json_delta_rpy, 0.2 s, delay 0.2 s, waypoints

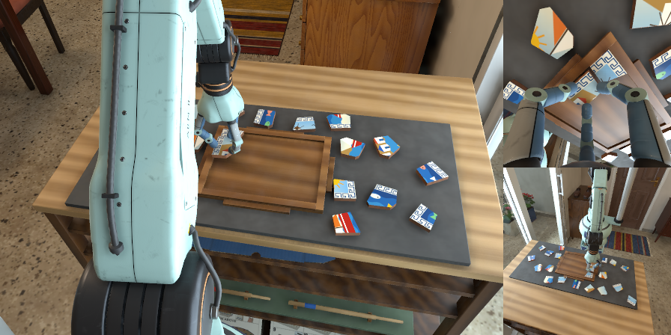R 453 107 58, 0 0 -100, 36 -93 0, 35, tips 0 -25 146, 22 12 145, -23 13 146. Base. Camera -161 -170 718, 63 22 -75, 28 -96 -5

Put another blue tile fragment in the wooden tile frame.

{"arm": {"position": {"x": 2.5, "y": -1.3, "z": -2.0}, "grip": 0.15, "thumb": {"thumb_x": 0.0, "thumb_y": 2.0, "thumb_z": -1.0}, "index": {"index_x": -3.0, "index_y": -1.0, "index_z": -1.0}, "middle": {"middle_x": 5.0, "middle_y": -2.0, "middle_z": -2.0}}, "base": {"forward": 0.3, "left": 0.0, "turn_left": 0.0}}
